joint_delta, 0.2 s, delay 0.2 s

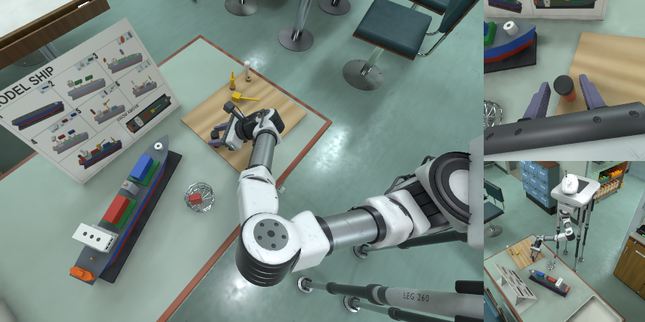R joints -43 103 109 126 142 73 -105, 773 -87 930, 74 8 -66, 10 -100 -1, 49. Torso joints 671. Base. Camera 556 268 1625, 13 -40 -91, -92 -38 3

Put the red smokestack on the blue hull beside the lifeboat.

R502494506495508498500466 B500500500
